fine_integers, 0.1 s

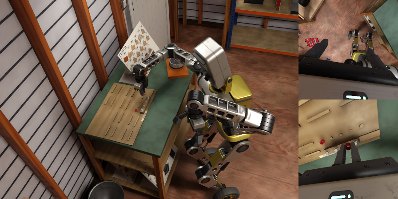R 411 -357 94, -1 0 -100, -66 -75 1, 16. L 283 287 466, 0 0 -100, 0 -100 0, 110. Base. Camera 550 981 1527, -9 -66 -75, -97 24 -10
41142,-35683,9440,29359,-11022,-83,1551,28302,28698,46609,-31407,-2,5,11000,0,0,0

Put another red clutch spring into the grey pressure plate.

36876,-38805,10530,30293,-8246,-219,49,28302,28701,46615,-31405,-2,-3,11000,1,2,1
